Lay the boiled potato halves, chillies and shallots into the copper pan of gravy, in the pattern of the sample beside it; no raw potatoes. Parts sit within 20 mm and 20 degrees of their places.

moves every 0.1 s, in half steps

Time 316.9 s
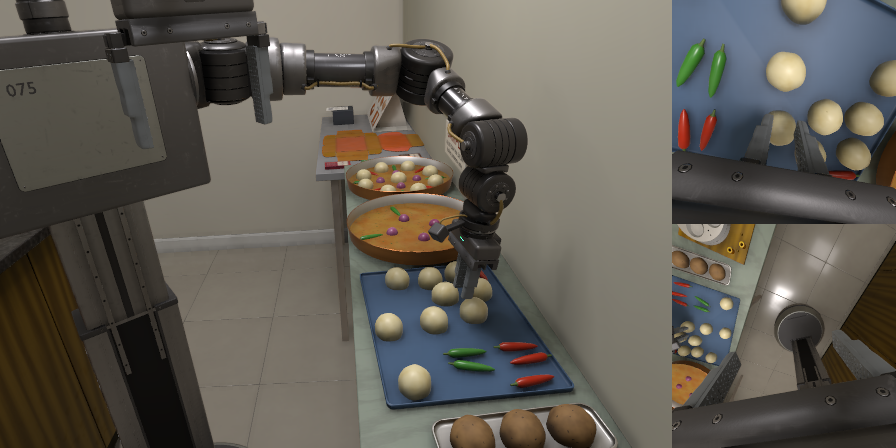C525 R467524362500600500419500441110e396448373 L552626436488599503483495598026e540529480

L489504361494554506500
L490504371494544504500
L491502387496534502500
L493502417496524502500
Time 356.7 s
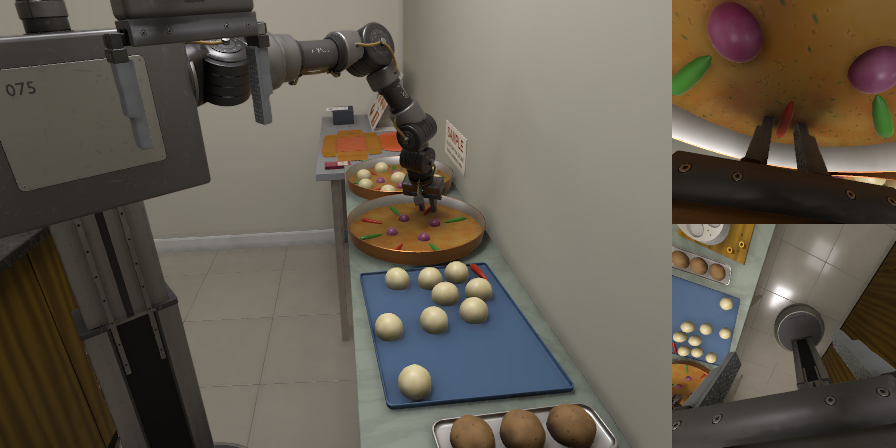C525 R467524362500600500419500441110e396448373 L560640564523588541412500548026e516522537

L495442482500504502500
L491428457502510506500
L487428417503536518500
L488440381502562532500
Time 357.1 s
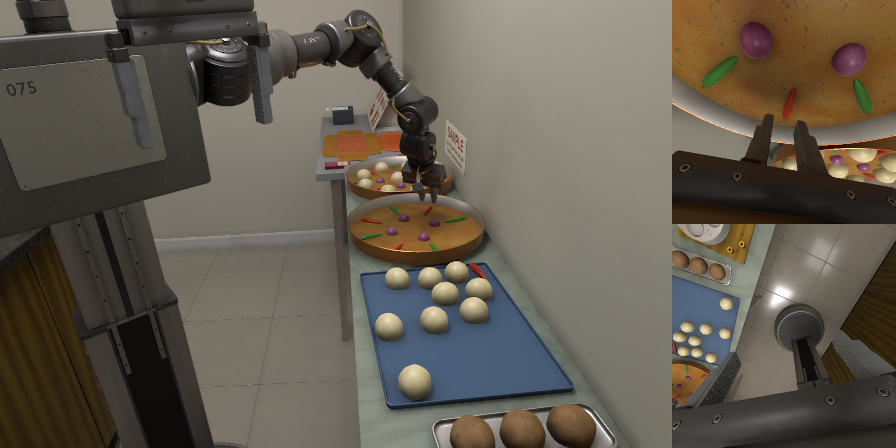C525 R467524362500600500419500441110e396448373 L559627557522589540417496556026e509515543

L491464365503584542500
L499482366503596546500
L502500372501602544500e532518472
L506506378497602542500e532524470
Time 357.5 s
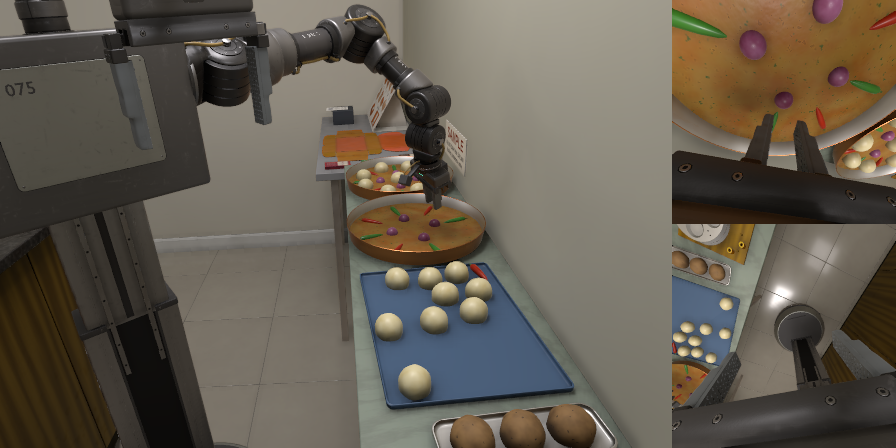C525 R467524361500600500419500441110e396448373 L558622532517594529466478591026e513514540

L509510384496602538500e534528466
L513510389494602534500
L519510387492604532500
L523512383490606527500
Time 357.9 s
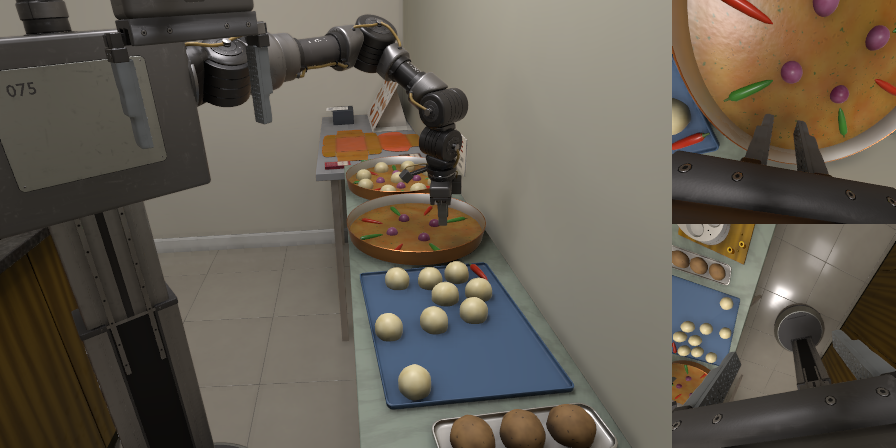C525 R467524362500600500419500441110e396448374 L560624510510598517536481591026e519519533

L532512378488606523500
L538512374489604519500
L544510377487592515500
L544508383489578511500
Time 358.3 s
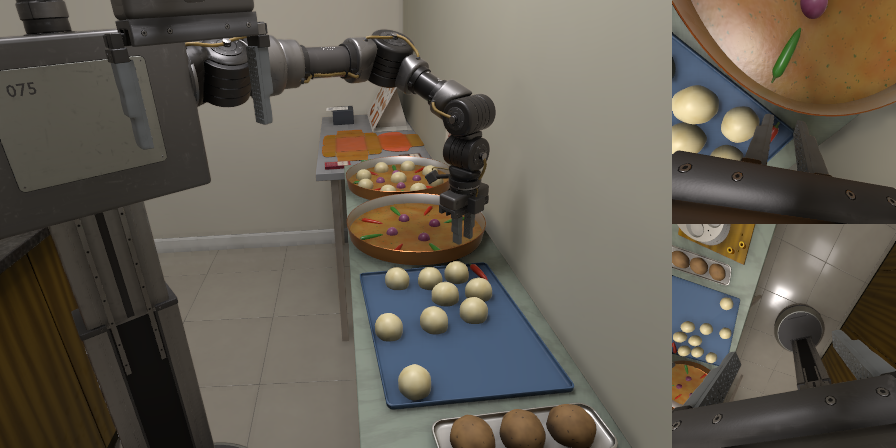C525 R467524362500600500419500441110e396448374 L566626490504600506583494555026e528527521

L536506410492554505500
L526502442494532504500
L514500475498514502500
hold
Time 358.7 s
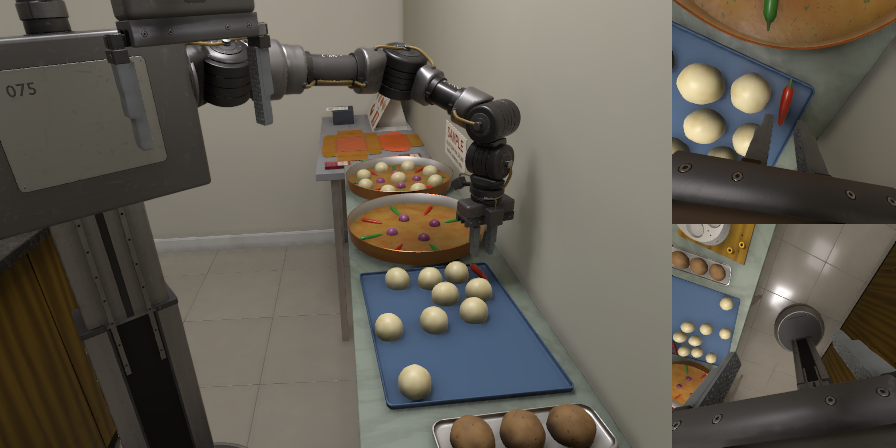C525 R467524361500600500419500441110e396448374 L573627474500600500597500525026e532532511

L500500500
hold
hold
L500510500500498498500
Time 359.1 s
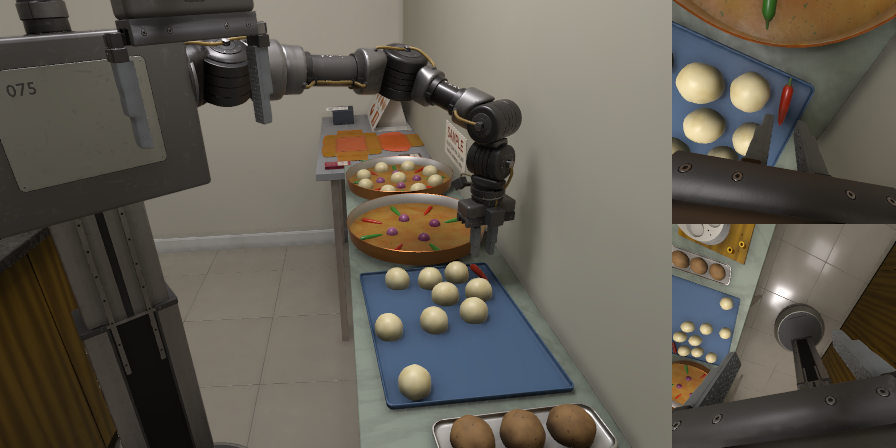C525 R467524362500600500419500441110e396448374 L573627474500600500597500524026e532532510

L498524500
L498542500
L500552500
L500552500
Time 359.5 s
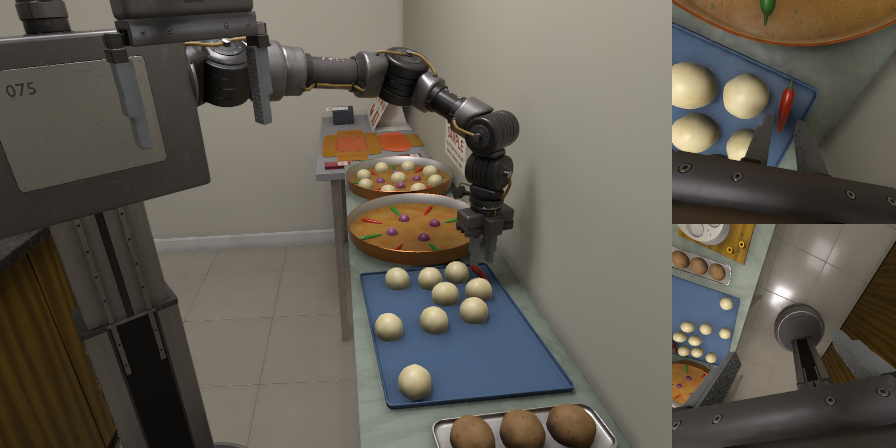C525 R467524362500600500419500441110e396448373 L573633474500600500597500525026e533535509

L500540500500498500497e503512486
L500526500500498500496e503508488
L500514498e500504494
L498506500500500498497e500504500
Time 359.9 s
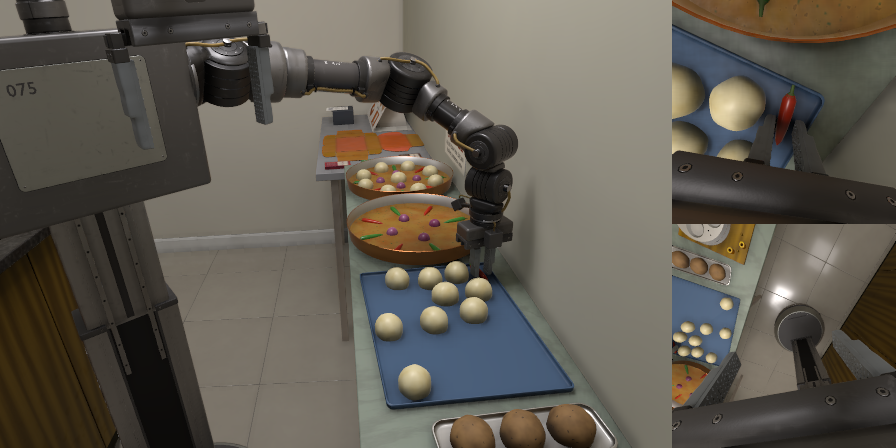C525 R467524362500600500419500441110e396448373 L573640474500600500597500526022e533537506

Le500498502
L500500502500500500497
hold
L500500498500500500497
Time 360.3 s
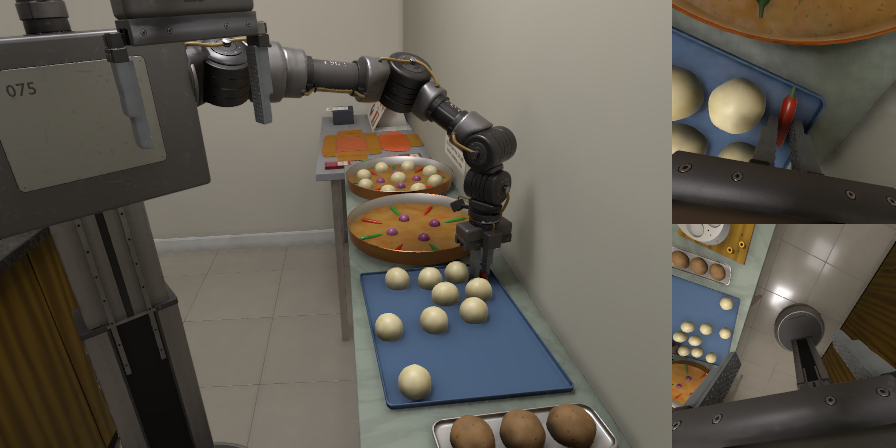C525 R467524362500600500419500441110e396448374 L573641474501600500597499526016e533537506

hold
hold
hold
L500484500
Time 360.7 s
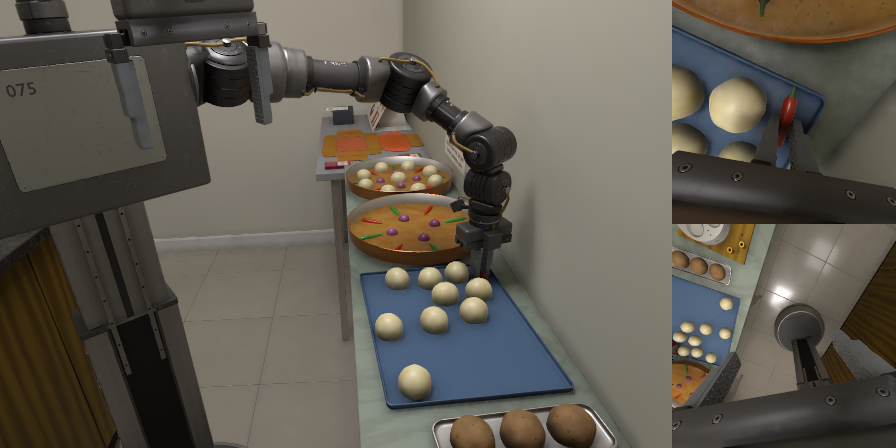C525 R467524362500600500419500441110e396448373 L573641474501600500597499526014e533537506

L498468502
L488450507
L473442516500494500500
L458444531500470500500
